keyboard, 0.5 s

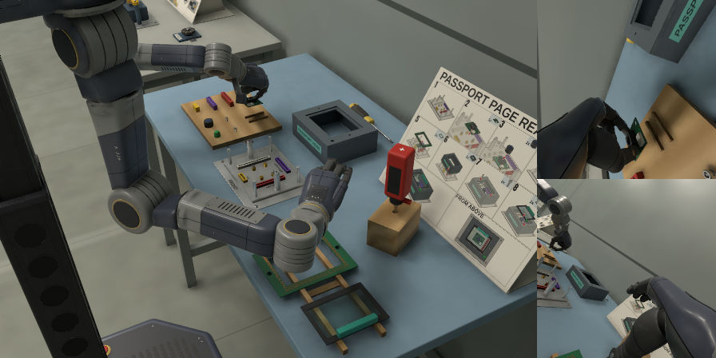R 69 697 884, 23 74 63, 25 -67 70, 96, tips 15 -12 123, 21 106 124, 4 106 125, -13 107 122, -28 104 102. L -92 772 1450, -21 85 49, -91 1 -41, 7, tips 15 -32 124, 15 -63 125, 6 -44 67, -9 -40 59, -21 -40 53. Base. Camera 845, -3 59 81, 100 6 0

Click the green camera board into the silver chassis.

L> d13 r16 s109 i3 q1 j1 x7 middle 0 -1 -4 ring -1 -1 -2 little -1 -2 -2
